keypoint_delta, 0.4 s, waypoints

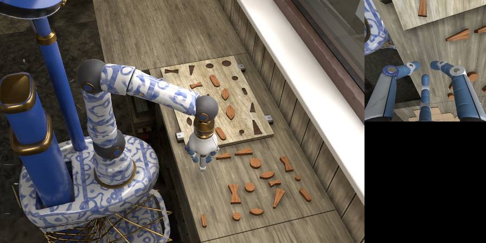R 61 1082 783, 0 100 0, 86 0 -51, 27, tips 0 -22 147, 19 11 147, -19 11 147. Base. Camera 1943, 0 75 66, 100 0 0

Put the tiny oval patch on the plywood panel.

R503505348495500497509500504t500500501i500500500m500500501 B500500500
